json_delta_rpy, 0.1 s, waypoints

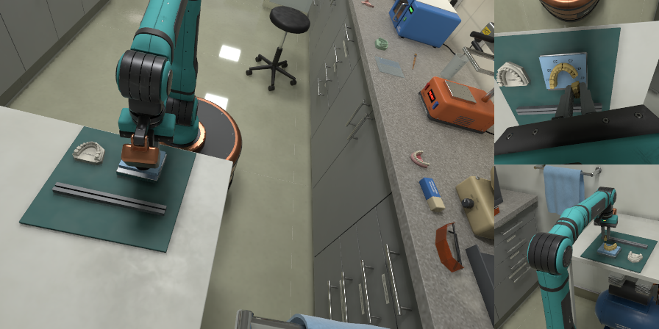R 533 226 90, 0 0 -100, -50 87 0, 14. Camera 879 528 673, -62 -12 -78, -45 87 22

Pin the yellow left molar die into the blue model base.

{"arm": {"position": {"x": -0.8, "y": 0.2, "z": -8.7}, "rotation": {"roll": 0.1, "pitch": 0.0, "yaw": 0.2}, "grip": 0.00}}
